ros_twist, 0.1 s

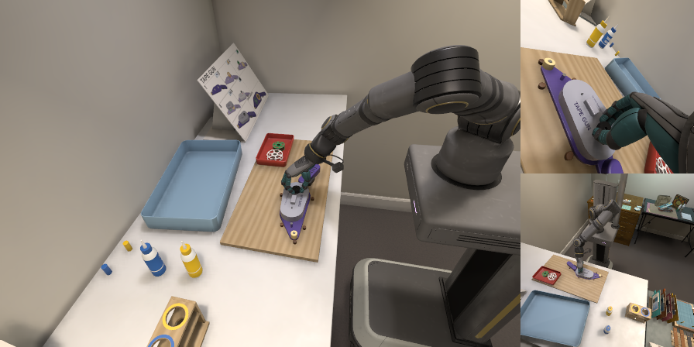R 475 35 56, 0 1 -100, 95 31 0, 15, tips 17 27 103, 18 53 105, 3 57 105. Base. Camera 372 649 662, 25 -72 -65, -96 -25 -9

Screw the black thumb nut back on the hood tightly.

twist: {linear: {x: 0.003, y: 0.004, z: -0.001}, angular: {x: 0.00, y: 0.02, z: -2.06}}
gripper: {position: 0.000}
thumb: {thumb_x: 0.000, thumb_y: 0.000, thumb_z: 0.000}
index: {index_x: 0.000, index_y: 0.000, index_z: 0.000}
middle: {middle_x: 0.000, middle_y: 0.000, middle_z: 0.000}
cmd_vel: {linear: {x: 0.000, y: 0.000}, angular: {z: 0.00}}
